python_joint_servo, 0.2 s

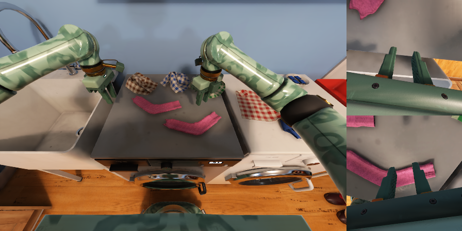R joints 81 24 -61 91 126 -141 80, 534 -124 942, 0 1 -100, 55 -84 -1, 30. L joints 94 47 -78 94 129 -121 -9, 535 265 956, -2 -1 -100, -99 10 1, 29. Torso joints 269. Base. Head 0 52. Camera 171 0 1297, 62 0 -79, 0 -100 0
right.servo_j([1.412, 0.425, -1.068, 1.587, 2.206, -2.456, 1.402])
right.gripper.move(0.030)
left.servo_j([1.648, 0.826, -1.366, 1.637, 2.247, -2.107, -0.151])
left.gripper.move(0.029)
torso.move(0.269)
base.move(0.000, 0.000, 0.000)
head.move(0.001, 0.902)

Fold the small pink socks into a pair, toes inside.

right.servo_j([1.405, 0.378, -1.056, 1.540, 2.175, -2.464, 1.237])
left.servo_j([1.623, 0.781, -1.346, 1.583, 2.214, -2.106, -0.244])
torso.move(0.270)
head.move(0.004, 0.902)
